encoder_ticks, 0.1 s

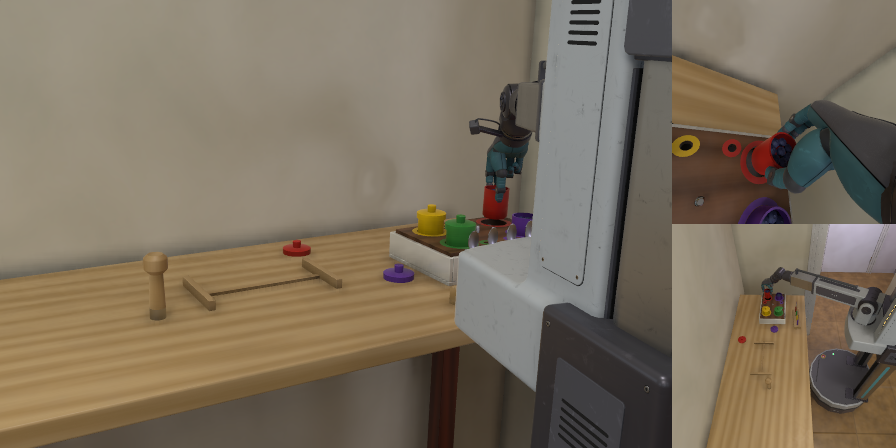R joints 17 87 141 -2 -50 3, 755 -201 126, 1 0 -100, 94 -33 1, 45, tips 15 15 122, 24 75 123, 6 75 123, -8 29 64, -17 31 56. Torso joints 713. Base. Camera -598 592 464, 92 -30 -26, -31 -95 2
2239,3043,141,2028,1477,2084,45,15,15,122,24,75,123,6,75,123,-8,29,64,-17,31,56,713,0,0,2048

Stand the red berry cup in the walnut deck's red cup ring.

2238,3036,142,2028,1484,2085,30,16,29,120,23,67,122,6,68,121,-8,29,63,-17,31,57,713,0,0,2048
